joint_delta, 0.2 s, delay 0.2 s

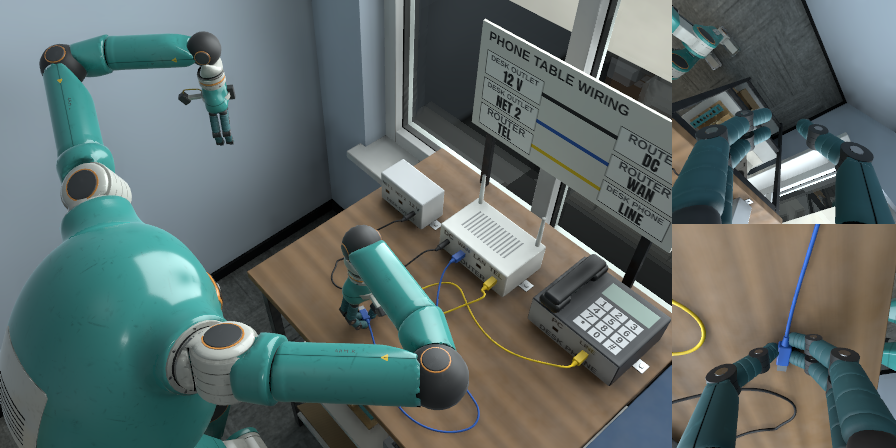R joints 103 77 -73 130 91 -83 -93, 405 -188 19, 1 1 -100, -99 16 -1, 8, tips 0 -13 145, 12 12 147, -12 12 147. L joints 137 103 -100 115 -72 88 94, 438 364 134, 0 -1 -100, 56 83 -1, 28, tips 0 23 146, 12 -22 147, -12 -22 146. Torso joints 364. Base. Camera -48 -783 1175, 37 54 -76, 78 -62 -7

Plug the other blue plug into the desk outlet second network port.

R528488516482532475557492t500523487i500480491m500481491 Lt500501500i500499500m500500500
